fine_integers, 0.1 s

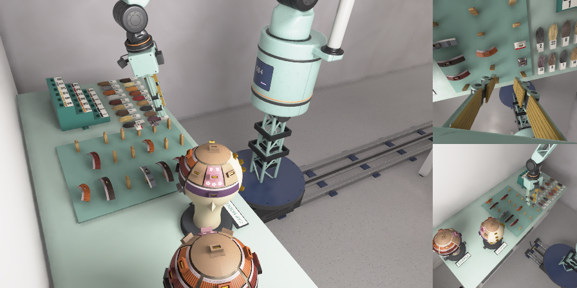R 647 59 166, -26 1 -97, -35 -93 9, 52. Camera 1040 1067 788, -44 -68 -59, -87 49 8
64704,5938,16628,30225,-5672,-3994,5179

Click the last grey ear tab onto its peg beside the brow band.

64317,2096,14414,30584,-3202,-4355,5179
